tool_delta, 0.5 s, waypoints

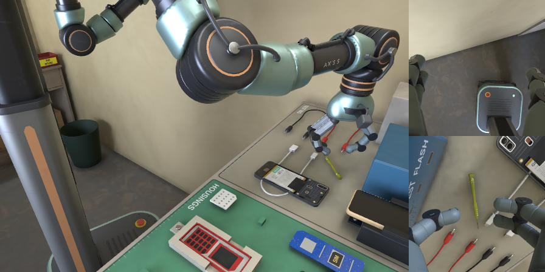R 303 348 515, 0 100 1, -100 0 6, 39, tips 0 -29 129, 12 27 130, -12 27 131. L -97 238 1097, 31 93 20, 54 0 -84, 126, tips 0 75 145, 12 -74 147, -12 -74 147. Base. Camera 398, 0 51 86, 100 0 0

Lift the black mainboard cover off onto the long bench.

R522531490502500583503t500499500i500501500m500502500 L500500500 B500500500
